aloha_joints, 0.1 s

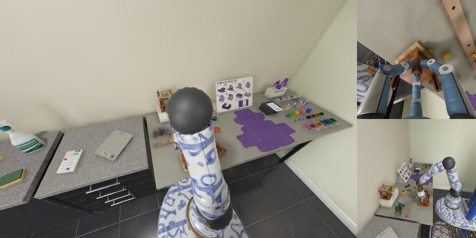R joints -31 20 -31 126 7 43 66, 396 -4 116, -9 -9 -99, 33 -94 6, 18, tips 0 -17 147, 15 9 146, -15 8 147. Torso joints 582. Base. Camera 19 129 759, 68 -19 -70, -27 -96 0
[-0.533, 0.349, -0.546, 2.192, 0.130, 0.746, 1.145, 0.13, 0.000, -0.017, 0.147, 0.015, 0.009, 0.146, -0.015, 0.008, 0.147, 0.582, 0.000, 0.000, 0.000]

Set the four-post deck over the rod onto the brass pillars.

[-0.545, 0.323, -0.557, 2.185, 0.111, 0.776, 1.159, 0.20, 0.000, -0.022, 0.147, 0.019, 0.011, 0.146, -0.020, 0.012, 0.146, 0.582, 0.000, 0.000, 0.000]
